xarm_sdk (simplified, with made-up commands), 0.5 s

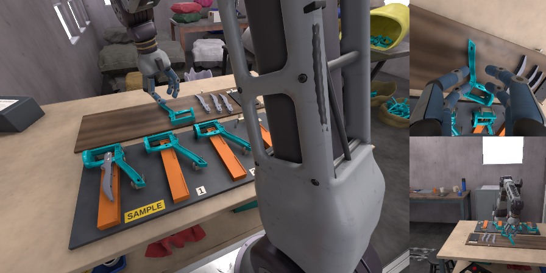R 862 94 76, 1 -17 -99, 32 -93 16, 28, tips 18 -22 146, 18 22 146, -18 22 146, -18 -22 146. Base. Head -22 42. Camera 328 160 359, 69 -27 -68, -37 -93 0
arm.set_servo_cartesian([862.3, 93.9, 76.1, 170.7, 2.8, 18.4])
arm.set_gripper_position(186)
arm.move_thumb(18.3, -22.0, 146.3)
arm.move_index(18.4, 21.6, 146.3)
arm.move_middle(-18.4, 21.5, 146.3)
arm.move_ring(-18.4, -21.7, 146.4)
base.move(0.0, 0.0, 0.0)
head.move(-21.6, 42.5)

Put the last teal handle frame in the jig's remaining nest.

arm.set_servo_cartesian([865.6, 95.6, 67.3, 170.3, 2.5, 18.2])
arm.set_gripper_position(187)
arm.move_thumb(18.3, -21.8, 146.1)
arm.move_index(18.4, 21.4, 146.2)
arm.move_middle(-18.4, 21.6, 146.3)
arm.move_ring(-18.4, -21.8, 146.3)
base.move(0.1, -0.3, 0.0)
